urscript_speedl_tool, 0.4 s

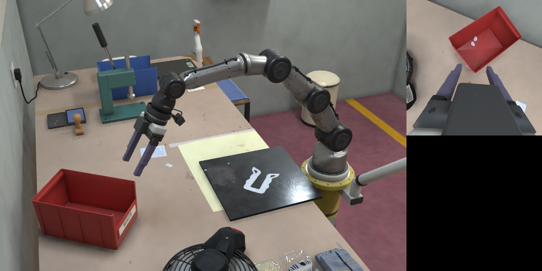R -199 706 1005, -47 86 -20, -52 -9 85, 60. Camera 900, -1 53 85, 100 2 0

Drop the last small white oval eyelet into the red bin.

halt
